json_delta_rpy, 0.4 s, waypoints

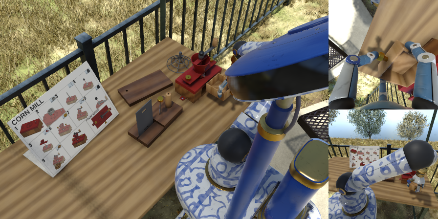R 300 -407 99, -1 0 -100, 100 0 -1, 82, tips 0 -21 146, 55 31 149, -55 30 149. Base. Camera -157 588 1233, 42 -47 -77, -74 -67 0

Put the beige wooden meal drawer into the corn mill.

{"arm": {"position": {"x": 0.3, "y": 0.7, "z": -49.2}, "rotation": {"roll": -0.2, "pitch": -0.3, "yaw": 0.1}, "grip": 0.47, "thumb": {"thumb_x": 0.0, "thumb_y": 8.1, "thumb_z": -3.3}, "index": {"index_x": -21.9, "index_y": -7.9, "index_z": 0.1}, "middle": {"middle_x": 21.9, "middle_y": -7.9, "middle_z": 0.4}}, "base": {"forward": -0.1, "left": 0.0, "turn_left": 0.0}}
